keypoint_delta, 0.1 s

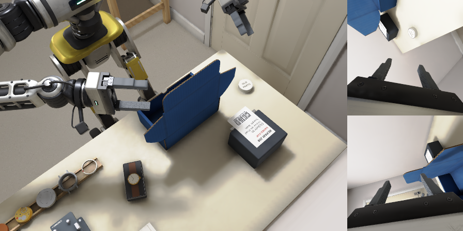R -104 555 384, 100 8 -5, -8 100 3, 80. L 189 680 710, 41 47 -79, 45 65 62, 70. Camera 1682, -5 86 51, 100 6 0

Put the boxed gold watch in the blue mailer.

R494511467491502583507484492 L515507512484471456423503494
